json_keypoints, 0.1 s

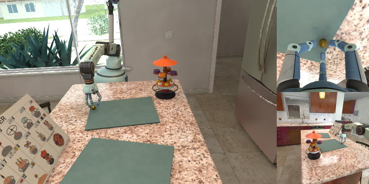R -81 -714 963, 0 -4 -100, -100 1 0, 40, tips 0 -28 146, 24 14 146, -24 14 147. Base. Camera 285 -1909 1590, -4 91 -42, 100 2 -6
{"arm": {"points": [-81.2, -709.6, 1083.0, -51.3, -714.5, 963.1, -111.4, -713.8, 963.1], "thumb": [0.0, -27.9, 146.4], "index": [24.5, 13.8, 146.2], "middle": [-24.4, 13.7, 146.7]}, "base": [0.0, 0.0, 0.000]}

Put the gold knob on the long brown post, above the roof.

{"arm": {"points": [-81.1, -709.6, 1064.9, -51.4, -714.5, 945.0, -111.1, -713.9, 945.0], "thumb": [0.0, -28.4, 146.4], "index": [24.5, 14.0, 146.1], "middle": [-24.4, 13.6, 146.8]}, "base": [0.2, 0.0, 0.000]}
